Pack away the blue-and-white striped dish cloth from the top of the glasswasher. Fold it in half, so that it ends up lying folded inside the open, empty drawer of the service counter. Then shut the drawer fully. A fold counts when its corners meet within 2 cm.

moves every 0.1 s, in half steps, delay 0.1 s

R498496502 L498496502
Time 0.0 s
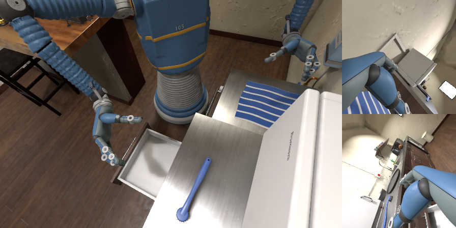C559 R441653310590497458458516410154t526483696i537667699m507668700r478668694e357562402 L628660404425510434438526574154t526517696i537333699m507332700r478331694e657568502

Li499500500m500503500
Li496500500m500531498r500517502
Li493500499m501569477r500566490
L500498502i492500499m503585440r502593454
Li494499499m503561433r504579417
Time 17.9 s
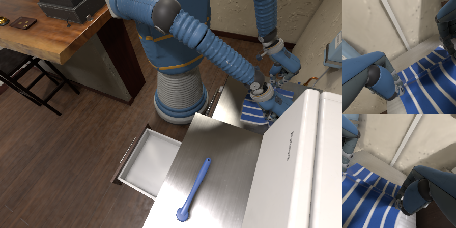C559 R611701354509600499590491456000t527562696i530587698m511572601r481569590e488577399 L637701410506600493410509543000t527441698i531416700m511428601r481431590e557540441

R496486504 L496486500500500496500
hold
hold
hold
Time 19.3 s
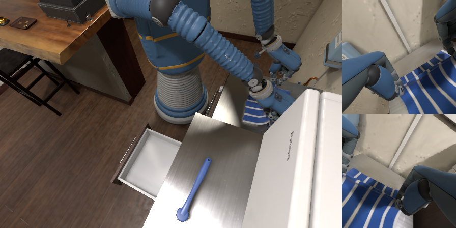C559 R611698354511599498589489457000t527562696i530587698m511572601r481569590e488573400 L636699409509599492410511543000t527441698i531416700m511428601r481431590e555539442

R479450511491508477500e546422583 L484448502486502484500e481486512
R476452505490508481500e532444563 L484452504488502485500e485488510
R480462502492508487500e512470531 L486462502490500487500e495492507
R484470500493506489500e499484510 L490470497493500491500e501492506
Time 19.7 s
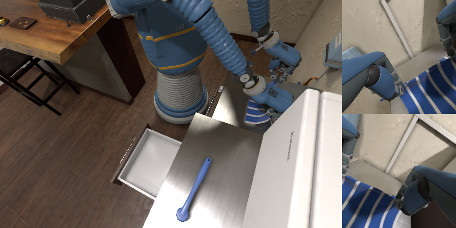C559 R609691355523597493585476454000t527562696i530587698m511572601r481569590e495560414 L635691409517597485412522542000t527441698i531416700m511428601r481431590e551536444

R486474502493506491500e496488504 L490472497493500491500e505492505
R484470504493506489500 L490468499491502491500e507492507
R477456507490508481500e493476509 L484454500486502486500e510484513
R466442506487512473500e485468510 L476440499482502480500e514478518
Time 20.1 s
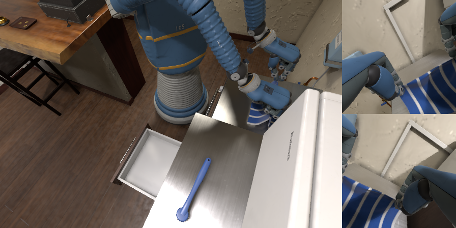C559 R607687354529595488582468452000t527562696i530587698m511572601r481569590e495555417 L634687408522596481413528541000t527441698i531416700m511428601r481431590e550534446

R448434504482516468500e474462501 L465432492477502478500e524476519
R430434502480520468500e464464488 L456432487477502477500e536480518
R414440502480524470500e452472469 L449438478475504479500e550486512
R405446499481526472500e440484451 L447444474474504481500e561494505
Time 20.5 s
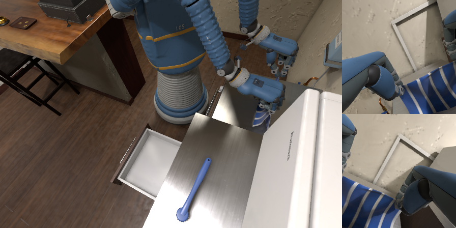C559 R600676354544586474570449450000t527562696i530587698m511572601r481569590e490547418 L629676407534589470418544538000t527441698i531417700m511428601r481431590e552530450

R399450500481526472500e430496432 L442448471474506483500e570504500
R399452498479526474500e422512419 L442450471472506483500e576512493
R403456499481524476500e426524416 L444452470474506485500e569520490
R415460500483522478500e444526434 L451458474476506487500e542524483
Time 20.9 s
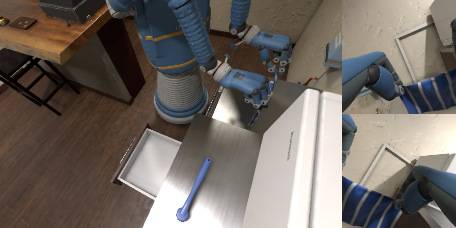C559 R585667353551574457553433448000t527562696i530587698m511572601r481569590e479546409 L621668402542580457424557532000t527441698i531417700m511428601r481431590e561530450

R440472501488514483500 L465470480483506490500e520520484
hold
hold
L496496498
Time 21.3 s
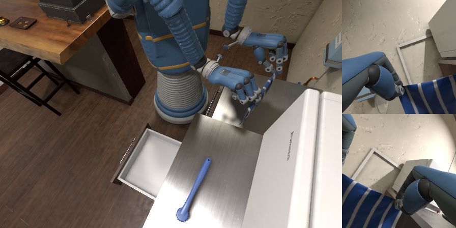C559 R575663353553566447543425449000t527562696i530587698m511572601r481569590e475549404 L616663399545574450428564528000t527441698i531417700m511428601r481431590e563532448

hold
hold
hold
hold
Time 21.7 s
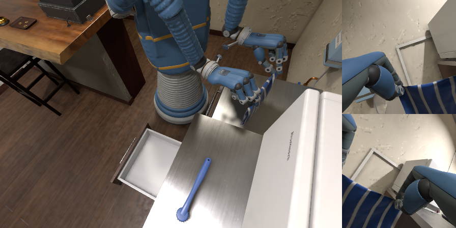C559 R576663353553566447543425449000t527562696i530587698m511572601r481569590e475548404 L616663398545573449428564529000t527441698i531417700m511428601r481431590e563532448

R498498500
R500498500
hold
hold
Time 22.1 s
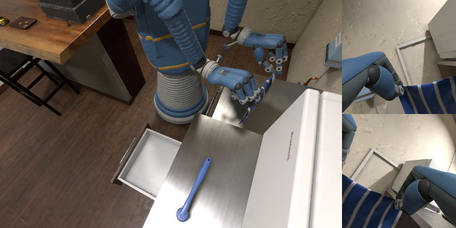C559 R576663353553567448543425449000t527562696i530587698m511572601r481569590e475549404 L616663398545573449428564529000t527441698i531417700m511428601r481431590e563532448

hold
hold
hold
hold
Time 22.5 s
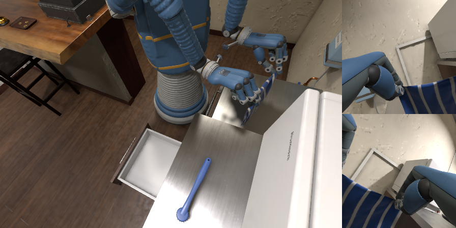C559 R576663353553567448543425449000t527562696i530587698m511572601r481569590e475549404 L616663398545573449428564529000t527441698i531417700m511428601r481431590e563532448

hold
hold
R466496506500506498500 L479498492498506502500
R433496510502514498500 L458498483498510502500e522502499
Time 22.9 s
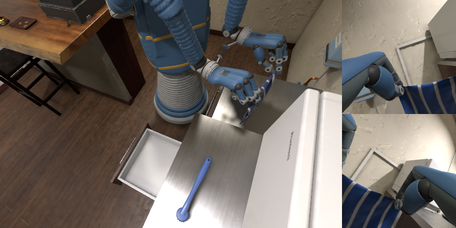C559 R576663353553567448543425449000t527562696i530587698m511572601r481569590e475549404 L616663398545573449428564529000t527441698i531417700m511428601r481431590e563532448

R397496514502520496500 L436496471498518504500e536502502
R377496516502524496500 L423496465496520504500e534502500
R365500518502528496500 L417496459497524506500e514502498
R359502519502530496500 L411500458495526507500e493502495
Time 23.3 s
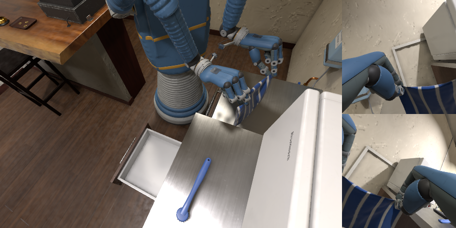C559 R560662355549566443536425444000t527562696i530587698m511572601r481569590e471547403 L606663394539574445430562534000t527441698i531417700m511428601r481431590e566532448

R355504519504528496500 L403500461495526505500e479510488
R353506517504526496500 L395504464494526503500e496522482
R353508517504522496500 L390508469494524501500e505534471
R353512515504522496500 L384512471494524499500e492542465
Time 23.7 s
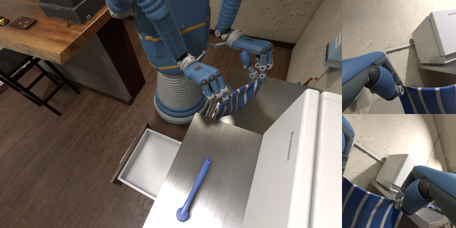C559 R538663358542565437525425439000t527562696i530587698m511572601r481569590e465547399 L590663388529573439434562542000t527441698i531417700m511428601r481431590e564534446

R354516511504518498500 L380516472494524497500e473548459
R356520505506516497500 L374518471493524495500e484560453
R358526488504512498500 L370526471495522495500e478566452
R360532472504510496500 L368532469496518496500e472570453
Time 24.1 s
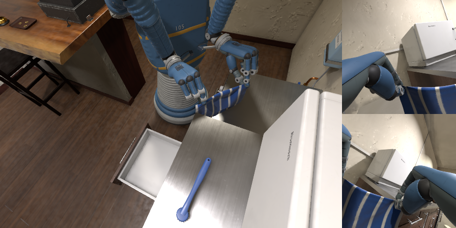C559 R515666360538566435517426435000t527562696i530587698m511572601r481569590e458550393 L571666383524571433441565548000t527441698i531417700m511428601r481431590e560542440

R364540458 L365538467498516498500e480578452
R367542449502504498500 L363540466498516498500e475576455
R371542445502502498500 L363540468500516500500e473570461
R376538440502500500500 L366540469500516502500e487572461
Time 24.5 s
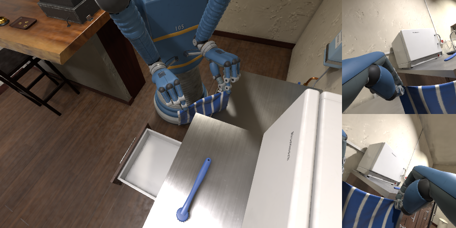C559 R493672354539566435514426434000t527562696i530587698m511572601r481569590e448556387 L549672378521570431446567551000t527441698i531417700m511428601r481431590e554553433

R380536438502496504500 L366536471503516508500e492564469
R385532433501494506500 L366532473504516514500
R389528428501490508500 L366530473506516517500e501552478
R391528428501488510500 L366528473506516519500e512554479
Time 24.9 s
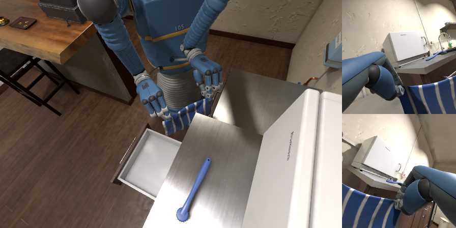C559 R474678344541566438517427434000t527562696i530587698m511572601r481569590e438559383 L527678373514571431448564556000t527441698i531417700m511428601r481431590e551563429

R393526426501488510500 L366526473509516521500e510552481
R395526426501488512500 L366526473509516521500e516562478
R395524426499488512500 L366524471509516523500e512568479
R394522424499486512500 L364524472509514521500e508568479
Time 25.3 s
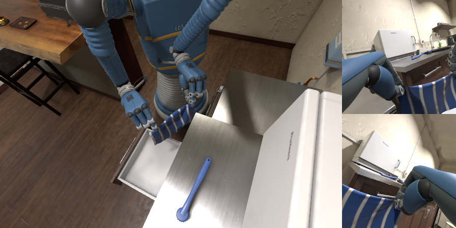C559 R457683332544569442526428435000t527562696i530587698m511572601r481569590e430560381 L505683369503576435446556563000t527441698i531417700m511428601r481431590e551572425

R398518423501486512500 L365520467509514521500e512580479
R402514421504484514500 L365514463509512521500e502578482
R406508420504482516500 L365508462510510519500e506590481
R410504420504482518500 L366506457510510519500e492588485
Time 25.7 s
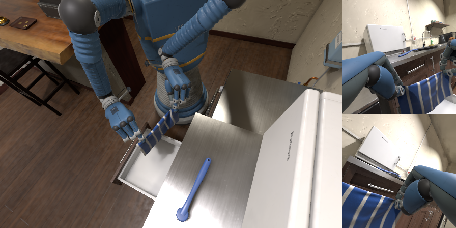C559 R441687320546572447537431438000t527562696i530587698m511572601r481569590e423563380 L482687365492579439444547569000t527441698i531417700m511428601r481431590e550584422

R412502420506480519500 L366504455512508519500e492596487
R414498419506480519500 L368502455510508519500e477592491
R418498423506480519500 L374502456510508519500e475600495
R423498428504482518500 L381502462508508517500e466584498
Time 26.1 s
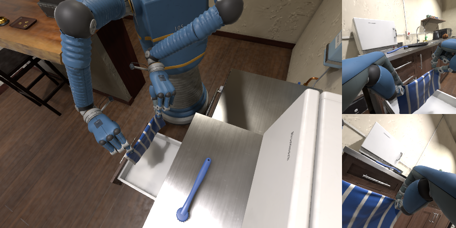C559 R426689308545578457551438441000t527562696i530587698m511572601r481569590e419567378 L460689358484583446443536573000t527441698i531417700m511428601r481431590e546598421

R435498441502486516500e482536488 L397502466508506515500e464570500
R448496452501490512500e478540484 L416498472506506513500e468562502
R468494469 L446496482e478548503
R484498486
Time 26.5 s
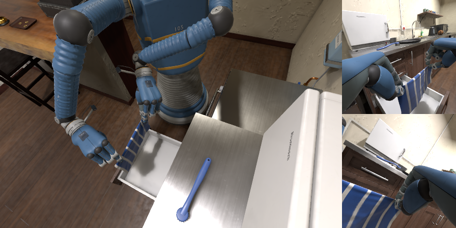C559 R415689299543583464562444445000t527562696i530587698m511572601r481569590e416572377 L443689353478585452442528577000t527441698i531417700m511428601r481431590e541608421

R498496496
hold
hold
hold
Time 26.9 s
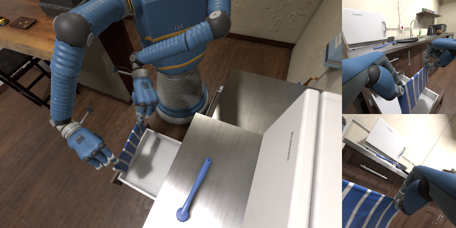C559 R414690297542583464562444445000t527562696i530587698m511572601r481569590e416572376 L441690352475584452442527577000t527441698i531417700m511428601r481431590e541609421

hold
hold
R504494502 L504498504
hold
